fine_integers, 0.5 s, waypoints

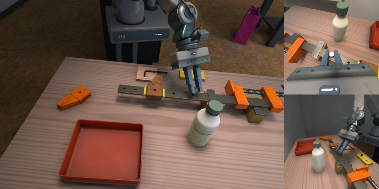R 696 102 88, 70 10 -71, 16 -99 1, 17. Camera 1030 -160 475, -65 18 -74, 20 98 5
69600,10246,8806,-28464,-2302,-11842,1658

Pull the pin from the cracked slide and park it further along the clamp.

69626,10250,7622,-28460,-2306,-11834,1273
